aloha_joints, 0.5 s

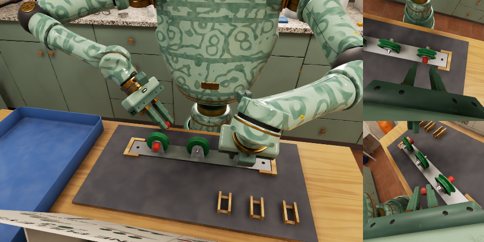R joints 80 62 -103 134 70 -38 27, 359 -101 74, 20 66 -72, 90 -41 -14, 16. L joints 78 19 -75 72 148 -139 -73, 458 105 84, -49 -3 -87, 0 100 -4, 32. Torso joints 332. Base. Camera 894 58 522, -76 -16 -62, -19 98 -2
[1.353, 0.331, -1.307, 1.257, 2.581, -2.430, -1.266, 0.29, 1.394, 1.075, -1.789, 2.345, 1.221, -0.670, 0.470, 0.14, 0.332, 0.000, 0.000, 0.000]

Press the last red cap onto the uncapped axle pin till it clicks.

[1.375, 0.399, -1.261, 1.525, 2.502, -2.379, -1.122, 0.29, 1.657, 0.872, -1.804, 2.120, 1.998, -0.971, 0.426, 0.00, 0.332, 0.000, 0.000, 0.000]
